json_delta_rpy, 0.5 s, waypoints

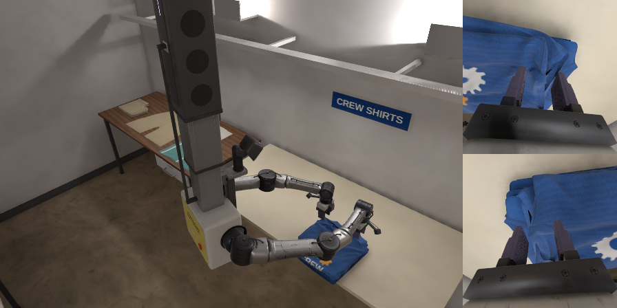R 702 -273 154, 0 0 -100, -96 -27 0, 42. L 641 -75 155, 0 0 -100, 96 26 0, 41. Base. Camera -387 -1112 1529, 35 75 -55, 88 -46 -7

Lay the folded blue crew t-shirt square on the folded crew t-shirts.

{"right": {"position": {"x": 3.2, "y": 1.1, "z": -44.4}, "rotation": {"roll": 0.2, "pitch": -0.1, "yaw": -17.8}, "grip": 0.41}, "left": {"position": {"x": 4.8, "y": 1.7, "z": -44.3}, "rotation": {"roll": 0.3, "pitch": -0.2, "yaw": 8.3}, "grip": 0.41}, "base": {"forward": 0.1, "left": -0.1, "turn_left": 0.0}}
